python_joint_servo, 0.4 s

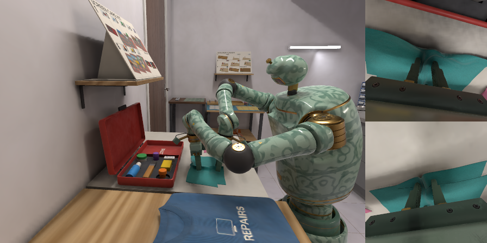R joints 131 -9 -114 93 126 -75 117, 463 98 15, 15 0 -99, 0 100 0, 24. L joints 94 23 -71 90 134 -135 -65, 547 98 15, -14 0 -99, 0 -100 0, 26. Torso joints 155. Base. Camera 533 934 427, 10 -96 -24, -99 -10 1
right.servo_j([2.293, -0.163, -1.984, 1.631, 2.191, -1.314, 2.048])
right.gripper.move(0.024)
left.servo_j([1.633, 0.398, -1.241, 1.565, 2.332, -2.350, -1.135])
left.gripper.move(0.026)
torso.move(0.155)
base.move(0.000, 0.000, 0.000)

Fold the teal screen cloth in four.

right.servo_j([2.288, -0.162, -1.988, 1.633, 2.185, -1.311, 2.042])
right.gripper.move(0.015)
left.servo_j([1.631, 0.397, -1.246, 1.558, 2.331, -2.353, -1.138])
left.gripper.move(0.015)
